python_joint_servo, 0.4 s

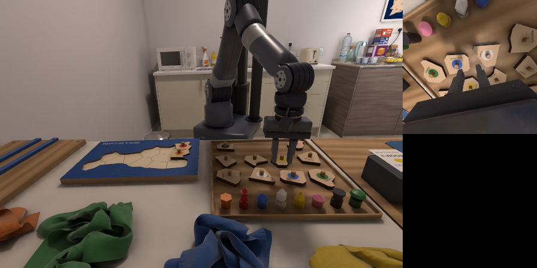R joints -45 40 77 0 63 26, 409 352 869, 0 -1 -100, 33 -94 1, 30. Torso joints 421. Base. Camera 944 394 1170, -80 -45 -40, -47 88 -4
arm.servo_j([-0.789, 0.700, 1.348, -0.002, 1.099, 0.452])
arm.gripper.move(0.030)
torso.move(0.421)
base.move(0.000, 0.000, 0.000)

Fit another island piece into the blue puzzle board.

arm.servo_j([-0.841, 0.769, 1.263, 0.002, 1.112, 0.410])
